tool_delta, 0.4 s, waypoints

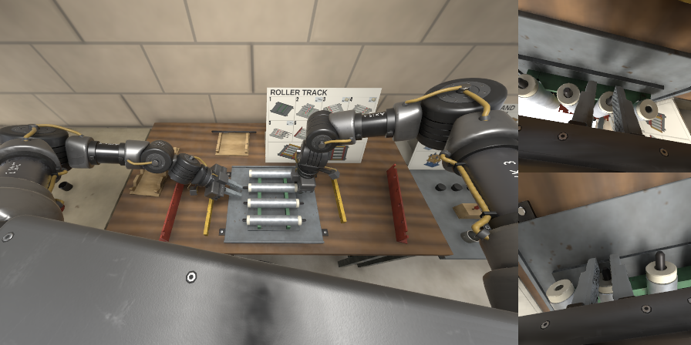R 153 613 323, 0 100 0, -1 0 -100, 16. L -78 608 309, 71 70 0, 1 0 100, 22. Base. Head 10 57. Camera 662, 0 84 54, 100 0 0

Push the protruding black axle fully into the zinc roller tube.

R500500500 L497502491500500500500 B500500500
